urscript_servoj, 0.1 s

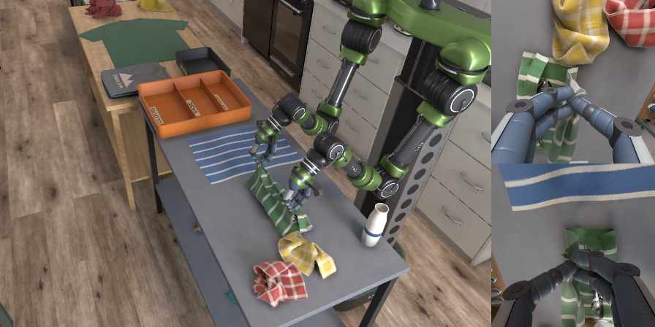R joints -24 18 116 -18 -87 -163, 581 -46 132, 17 0 -99, -99 -1 -17, 0, tips 0 -5 141, 12 7 145, -12 6 144. L joints -5 15 121 -10 -87 -170, 585 196 132, 17 0 -99, 97 15 17, 0, tips 0 5 142, 12 -7 145, -12 -6 145. Torso joints 571. Base. Camera 1150 924 1083, -35 -67 -65, -90 42 5
servoj([-0.4181, 0.3222, 2.0200, -0.3093, -1.5143, -2.8485]) # right
rq_move(255) # right
set_thumb([0.000, -0.005, 0.141]) # right
set_index([0.012, 0.007, 0.145]) # right
set_middle([-0.012, 0.006, 0.144]) # right
servoj([-0.0921, 0.2562, 2.1202, -0.1680, -1.5164, -2.9598]) # left
rq_move(255) # left
set_thumb([0.000, 0.005, 0.142]) # left
set_index([0.012, -0.007, 0.145]) # left
set_middle([-0.012, -0.006, 0.145]) # left
set_torso([0.571])
set_base([0.000, 0.000, 0.0000])

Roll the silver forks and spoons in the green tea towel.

servoj([-0.4484, 0.2665, 2.1080, -0.3363, -1.5354, -2.8384]) # right
set_thumb([0.000, 0.012, 0.131]) # right
set_index([0.012, -0.011, 0.136]) # right
set_middle([-0.012, -0.009, 0.136]) # right
servoj([-0.0981, 0.1962, 2.2099, -0.1734, -1.5297, -2.9588]) # left
set_thumb([0.000, -0.015, 0.130]) # left
set_index([0.012, 0.011, 0.135]) # left
set_middle([-0.012, 0.011, 0.136]) # left
set_base([0.000, 0.000, -0.0002])
